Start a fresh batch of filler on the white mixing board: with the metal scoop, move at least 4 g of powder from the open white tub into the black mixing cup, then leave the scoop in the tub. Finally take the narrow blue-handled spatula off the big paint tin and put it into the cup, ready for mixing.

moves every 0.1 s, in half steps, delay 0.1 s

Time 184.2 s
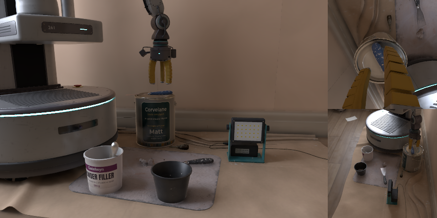C512 R496528533500600500486500401057e469408522

R500518500
R501524499
R501530499
R501532499
R500530500
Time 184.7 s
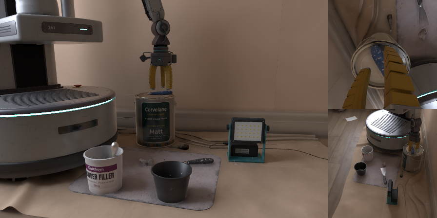C512 R497535533500600500486500401057e470413523

R499526499
R499520499
R500512500
hold
hold
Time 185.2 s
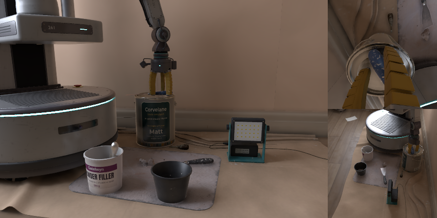C512 R497540533500600500486500401057e470419523

R500498500500500500497
hold
hold
hold
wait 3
R500502497500500500472
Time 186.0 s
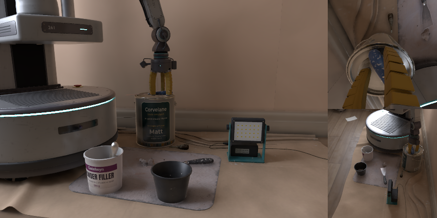C512 R497540533500600500486500401055e470419523

hold
R499502499501502499500
hold
R500502500500500500500
hold
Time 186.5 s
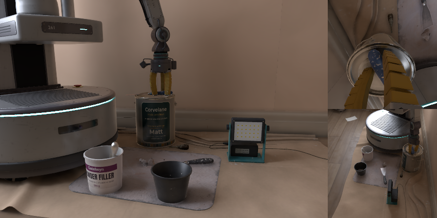C512 R497540533501600500485500401038e470419523

hold
hold
hold
R499502499
R499496499
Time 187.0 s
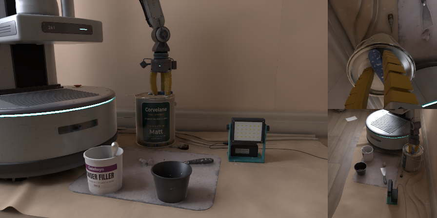C512 R497540533501600500485500401037e470419523

R499488499
R502474496
R503464489501502499500
R507464466502506496500
R510470444503508494500
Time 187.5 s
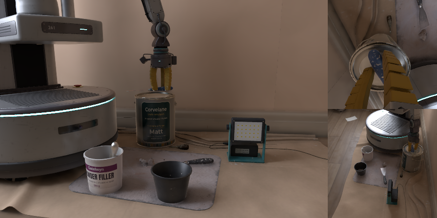C512 R497534531502600500484501401037e470414522

R515478420503512492500
R520484402502514487500
R522486392502516484500
R524488388500516486500
R522490386500516486500
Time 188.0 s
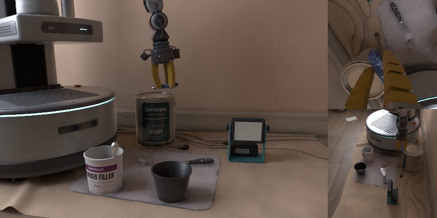C512 R502529506513599501472505404037e473406505

R522492386499516484500
R522496386496514481500
R521502387495514480500
R519510392494514479500
R521514393492514474500
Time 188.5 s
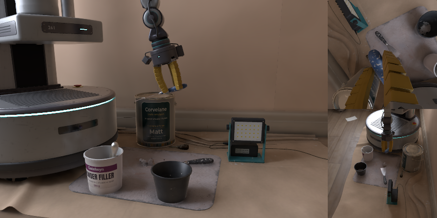C512 R509529476529596496459508409037e473406483

R522516392490512474490
R521516393488510476500
R518516393485510475500
R519516392485510475500
R521516393484510477500
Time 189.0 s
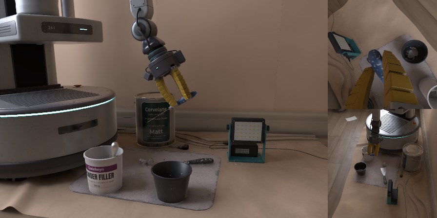C512 R515533447549585482452509413037e471415465

R519516395482510478500
R519516395481508477500
R518516396480508478500
R516514403481508482500
R514512416484506485500
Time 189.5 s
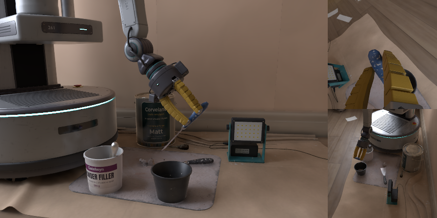C512 R520538419563569464446505416037e466431451

R511508438486504488500
R507504461492502491500
R505502482496502496500
R500500494
hold
